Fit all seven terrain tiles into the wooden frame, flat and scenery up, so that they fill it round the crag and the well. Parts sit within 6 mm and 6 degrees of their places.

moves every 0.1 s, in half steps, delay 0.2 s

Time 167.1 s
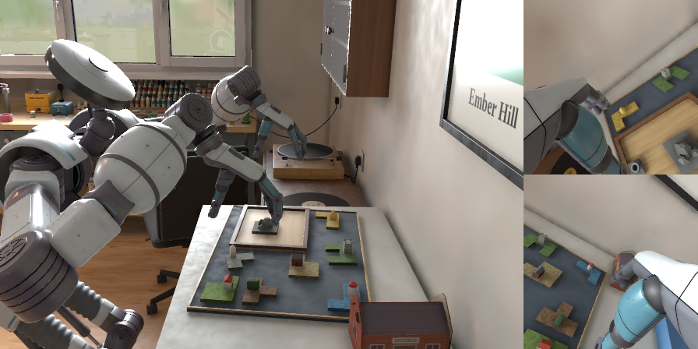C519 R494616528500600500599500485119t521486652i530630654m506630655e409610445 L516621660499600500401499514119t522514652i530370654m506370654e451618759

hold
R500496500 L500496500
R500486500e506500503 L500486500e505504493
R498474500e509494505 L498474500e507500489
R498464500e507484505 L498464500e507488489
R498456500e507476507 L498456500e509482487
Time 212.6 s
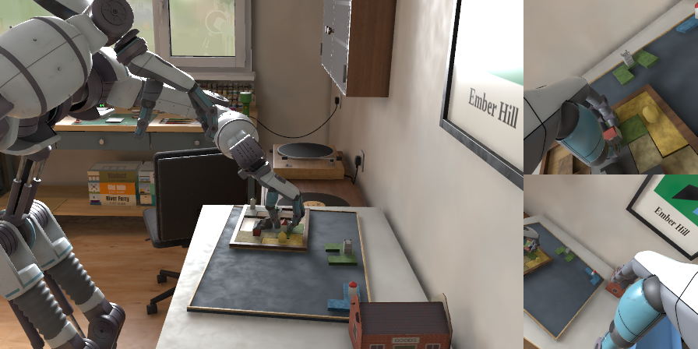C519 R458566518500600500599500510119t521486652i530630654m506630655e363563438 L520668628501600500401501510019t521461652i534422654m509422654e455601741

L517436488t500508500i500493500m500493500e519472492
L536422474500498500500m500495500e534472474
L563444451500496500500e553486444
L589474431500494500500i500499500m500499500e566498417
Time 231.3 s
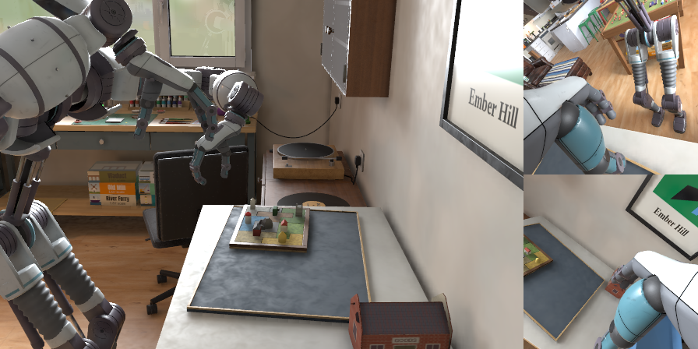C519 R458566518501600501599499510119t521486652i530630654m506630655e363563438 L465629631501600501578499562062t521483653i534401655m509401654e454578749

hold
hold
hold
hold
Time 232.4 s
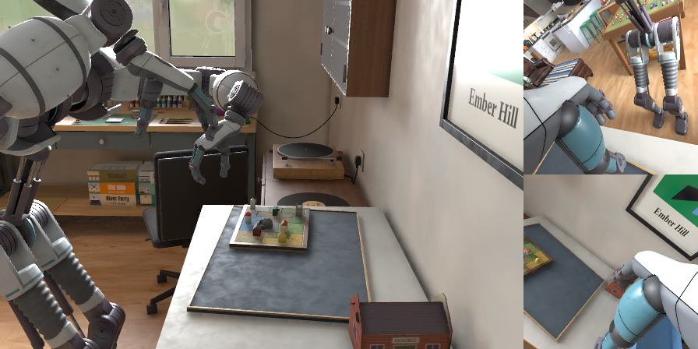C519 R458566518501600501599499510119t521486652i530630654m506630655e363563438 L465629631500600500578500562062t521483653i534401655m509401654e454578749

done
